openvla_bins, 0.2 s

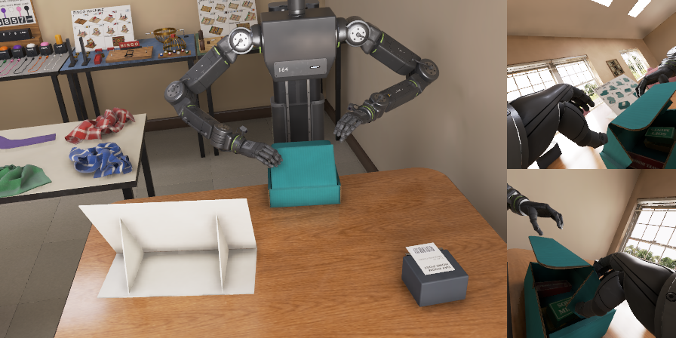R 68 -23 1718, 71 66 25, 49 -20 -85, 52, tips 12 8 104, 18 72 105, 4 71 105, -10 72 102, -22 70 93. L 286 -111 1702, -55 83 -6, 39 32 87, 50, tips 12 -8 105, 18 -70 105, 4 -71 105, -10 -71 102, -23 -73 92. Base. Camera 1666, -8 -88 -47

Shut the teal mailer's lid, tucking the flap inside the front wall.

128 129 128 126 128 129 155 128 128 128 127 128 128 128 128 128 128 128 128 128 128 128 129 127 127 134 126 127 158 128 128 128 128 128 128 128 128 128 128 128 128 128 128 128 128 128 128
